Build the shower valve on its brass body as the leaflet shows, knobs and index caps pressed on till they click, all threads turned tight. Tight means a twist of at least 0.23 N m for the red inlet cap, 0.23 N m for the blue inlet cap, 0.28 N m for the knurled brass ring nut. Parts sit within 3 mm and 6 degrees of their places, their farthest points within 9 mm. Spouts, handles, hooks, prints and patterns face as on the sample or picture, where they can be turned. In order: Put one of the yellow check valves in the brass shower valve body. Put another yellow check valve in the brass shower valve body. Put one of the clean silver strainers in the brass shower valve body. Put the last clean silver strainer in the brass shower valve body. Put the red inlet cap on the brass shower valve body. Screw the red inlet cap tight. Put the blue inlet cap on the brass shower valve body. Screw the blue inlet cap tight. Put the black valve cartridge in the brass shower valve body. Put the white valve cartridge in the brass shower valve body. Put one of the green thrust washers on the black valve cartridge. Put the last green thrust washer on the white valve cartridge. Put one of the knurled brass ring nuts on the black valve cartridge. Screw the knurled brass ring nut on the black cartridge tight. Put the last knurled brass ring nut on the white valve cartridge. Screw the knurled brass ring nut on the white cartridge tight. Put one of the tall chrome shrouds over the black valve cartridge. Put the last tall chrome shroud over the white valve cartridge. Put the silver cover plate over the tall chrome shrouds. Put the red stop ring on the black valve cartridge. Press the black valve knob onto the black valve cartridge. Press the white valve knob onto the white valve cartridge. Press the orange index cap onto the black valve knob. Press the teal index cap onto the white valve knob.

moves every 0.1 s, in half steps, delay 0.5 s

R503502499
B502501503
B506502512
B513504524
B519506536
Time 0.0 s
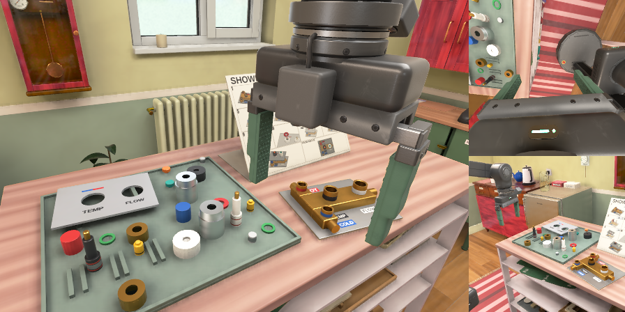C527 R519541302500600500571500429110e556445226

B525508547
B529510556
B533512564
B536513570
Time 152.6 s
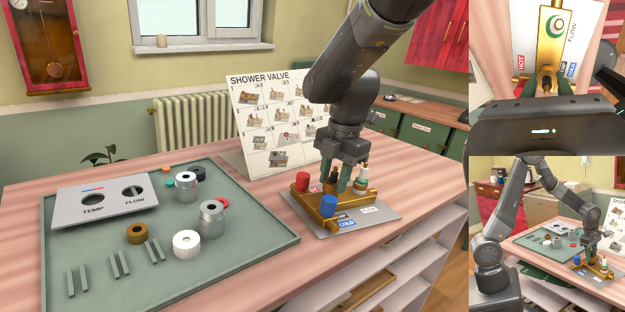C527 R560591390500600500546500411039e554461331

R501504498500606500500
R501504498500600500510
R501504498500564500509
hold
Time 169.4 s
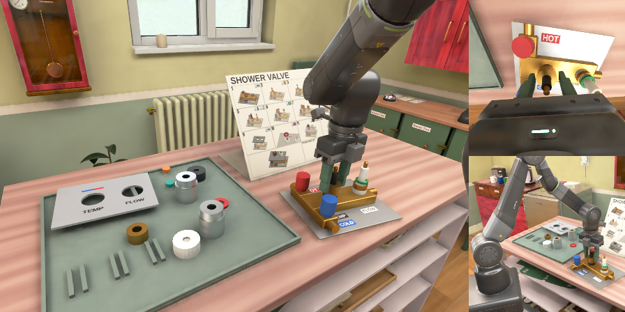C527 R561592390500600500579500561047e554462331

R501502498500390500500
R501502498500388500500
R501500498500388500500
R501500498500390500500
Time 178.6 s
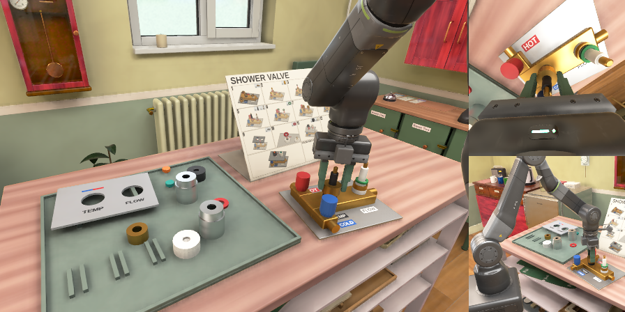C527 R560592390500600500598500479040e554462332

hold
hold
hold
hold
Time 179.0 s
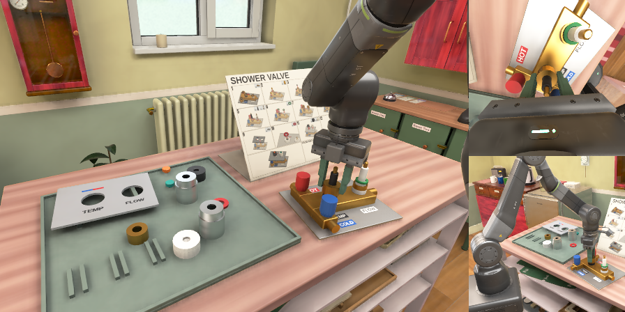C527 R560592390500600500576500434040e554462332

R501504498500518500500
R501508498500534500500
R499510497500540500500
R499510497500538500500
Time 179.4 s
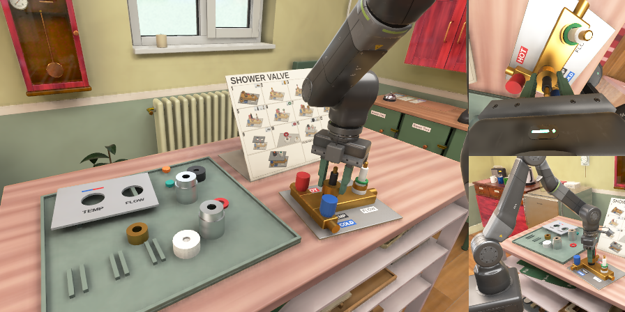C527 R561593390500600500579500439039e554462332

R499510497500530500500
R501510498500522500500
R501510498500514500500
hold
hold
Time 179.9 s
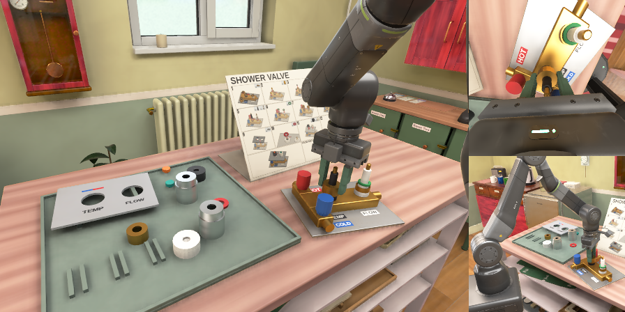C527 R560593390500600500568500427039e554462332

R501506498
R501502498500508500510
R501500498
hold
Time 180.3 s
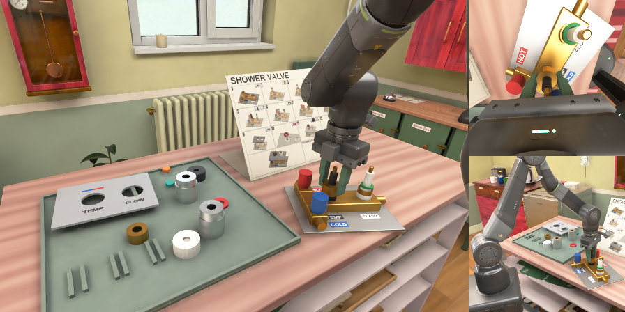C527 R560593390500600500559500419039e554462332

hold
R502496497
R501478498
R501456498502500501500
R499432497500486500500
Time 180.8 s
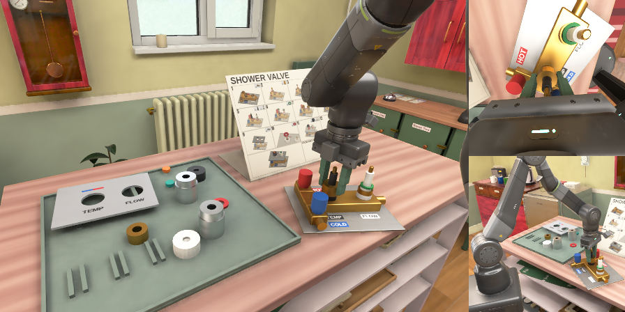C527 R560593390500600500558500419039e554462332

R493418496500472500500
R463432487500464500500
R429458477500464500503
R405486470500464500500
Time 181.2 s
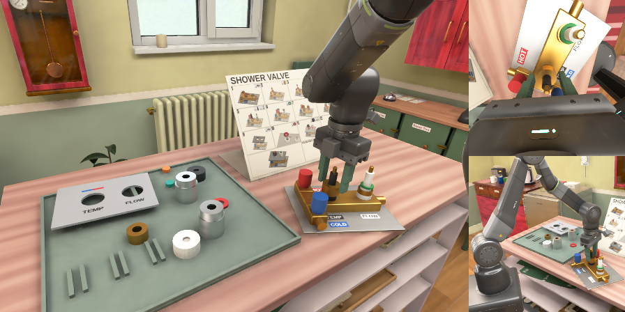C527 R561589390500600500556500417049e554461331

R398506468500464500500
R397516467499464502500
R397518467499464502500
R397518467500464500500
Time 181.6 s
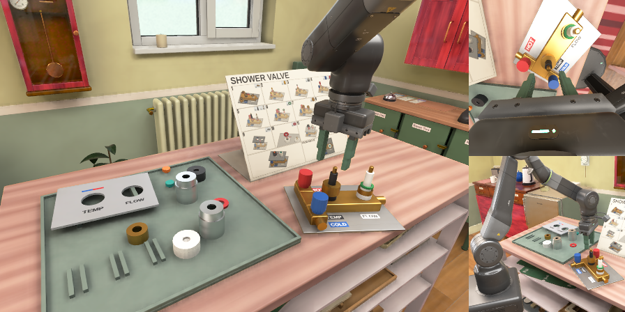C527 R558575389500600501569500428049e555455320

R397518467500464500500
R397518467499464502500
R398516468499464502500
R398516468501464503500
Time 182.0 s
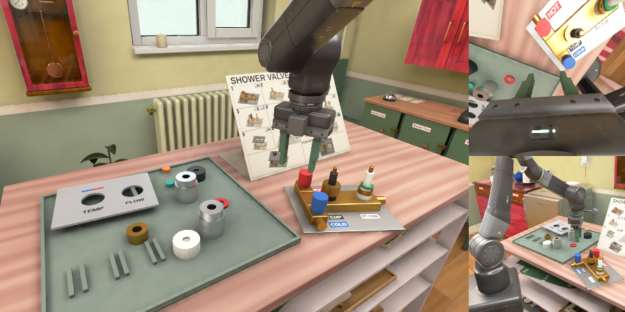C527 R536575383500600500586500449052e546454315

R398518466501464503500
R398516466499464502500
R398516468500464500500
R398518468500464500500
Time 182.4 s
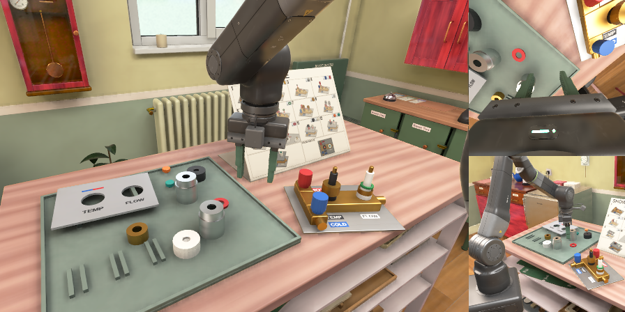C527 R511579375501600500597499477052e536456314

R400520467499464502500
R401522468499464502500
R405528470501464503500
R420536476501464503500
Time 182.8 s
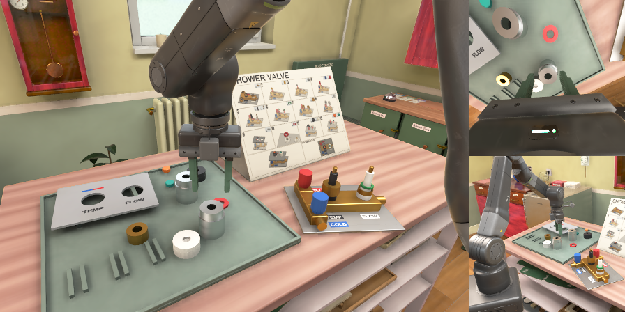C527 R489582368500600500600500504052e525459312

R441538480499466502500
R467536488500472500500
R484530494500480500500
R497518498
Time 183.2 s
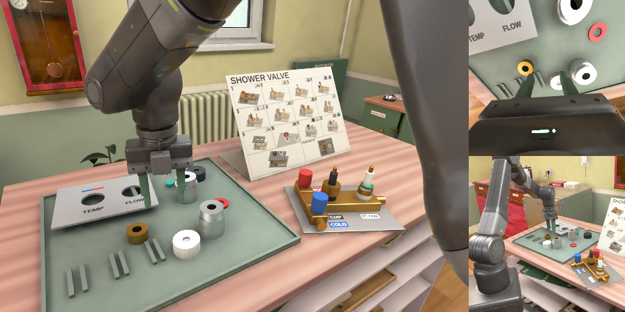C527 R467586362500600500595500531052e512465310

hold
hold
hold
hold
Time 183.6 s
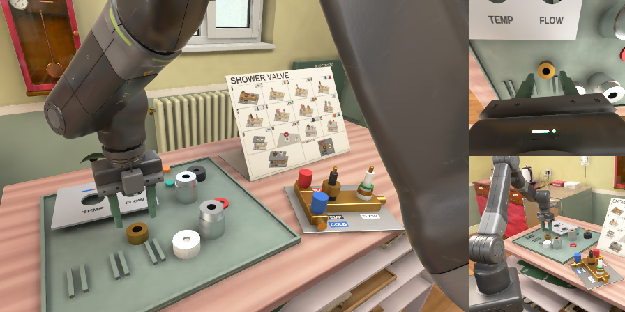C527 R455594359500600500586500552052e503471310

hold
R503500499
hold
hold
R503500499500498500500
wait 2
R503522499502500501500
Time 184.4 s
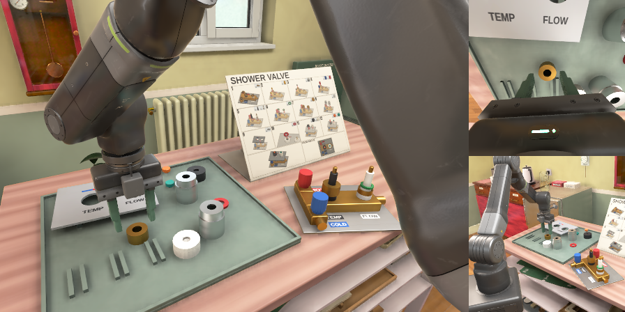C527 R455595359500600500584500553052e501473311

R503542499
R501540498
R501524498
R503510499
hold
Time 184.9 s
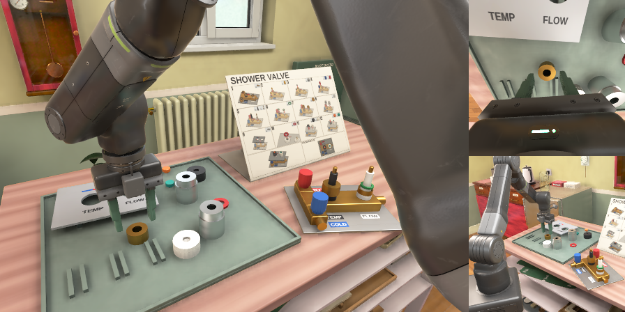C527 R455595359500600500584500554052e501472311

hold
R501500498500500500474
hold
hold
